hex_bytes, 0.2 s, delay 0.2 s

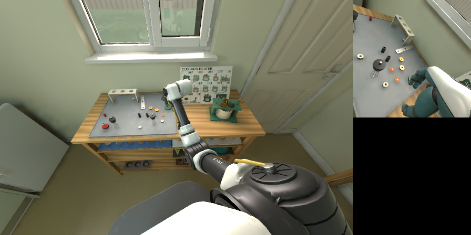R -38 521 558, 1 100 0, -57 0 82, 46, tips 15 16 125, 24 77 126, 6 77 125, -10 40 66, -21 39 59. Base. Head -25 48. Camera 1542, 0 74 67, 100 0 0

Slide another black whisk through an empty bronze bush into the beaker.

88183D7FE8008087C87C48007DC80080081E800800827800800800800800800800800800800800800
